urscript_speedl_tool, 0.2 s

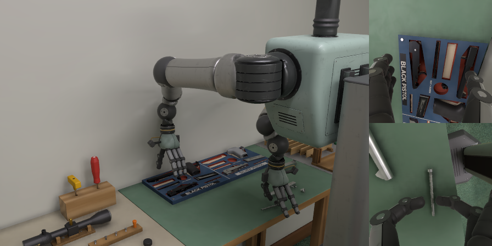R 330 720 1213, 1 100 1, 43 0 -90, 16, tips 0 -18 129, 23 102 129, 0 16 131, -23 101 131. L -64 644 1346, 3 98 -19, -61 17 77, 126, tips 0 75 145, 23 -74 147, 0 -74 147, -23 -73 147. Base. Camera 739, 0 32 95, 100 0 0

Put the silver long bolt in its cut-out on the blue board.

speedl(in_tool([0.001, 0.010, 0.012, 0.00, 0.00, 0.00]), a=5) # right
rq_move(222) # right
set_thumb([0.000, 0.000, 0.000]) # right
set_index([0.000, 0.000, 0.000]) # right
set_middle([0.000, 0.000, 0.000]) # right
set_ring([0.000, 0.000, 0.000]) # right
speedl(in_tool([0.000, 0.000, 0.000, 0.00, 0.00, 0.00]), a=5) # left
rq_move(22) # left
set_thumb([0.000, -0.036, 0.002]) # left
set_index([0.000, 0.036, 0.000]) # left
set_middle([0.000, 0.041, 0.000]) # left
set_ring([0.000, 0.032, 0.000]) # left
set_base([0.000, 0.000, 0.00])
